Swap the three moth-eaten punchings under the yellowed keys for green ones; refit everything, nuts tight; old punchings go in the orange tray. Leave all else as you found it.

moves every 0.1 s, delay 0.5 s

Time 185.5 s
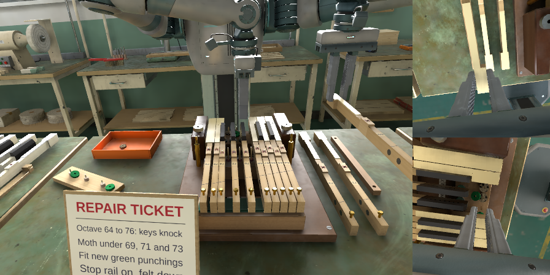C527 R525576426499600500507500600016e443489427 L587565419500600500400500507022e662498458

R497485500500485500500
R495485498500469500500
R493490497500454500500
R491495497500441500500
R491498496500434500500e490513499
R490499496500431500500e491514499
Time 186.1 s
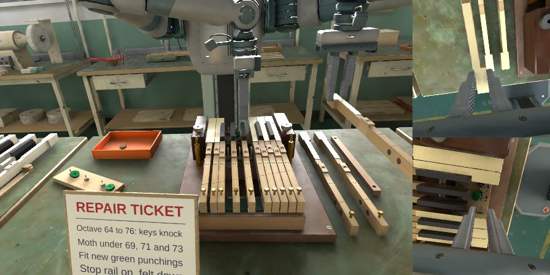C527 R525576426500600500504500600028e442489427 L587565419500600500400499507022e662498458

R491499496500430500500e492513499
R491499497500435500500e492511500
R492500497500442501500
R493501498500456500500
R495502499500468500500
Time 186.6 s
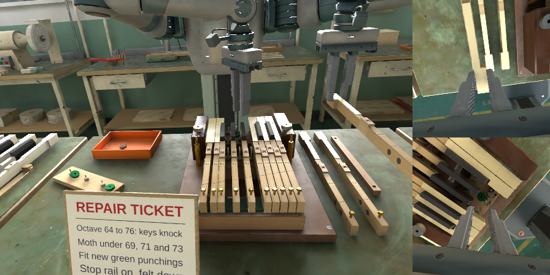C527 R522572424500600500443500582028e438492427 L587565419499600500400499507022e662498458

R497502500500481500500
hold
hold
hold
hold
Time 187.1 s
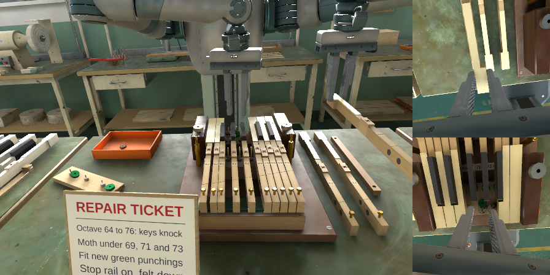C527 R520573422500600500402500519028e435495427 L587565419499600500400499507022e662498458

hold
hold
hold
R498499501
hold
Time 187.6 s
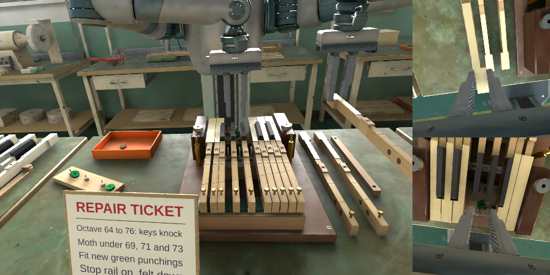C527 R519573422500600500400500507028e435496427 L587565419500600500400500507022e662498458

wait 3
R499506502
R499512502
R499518502
R499520501
R499520501
R499520501
R499519501
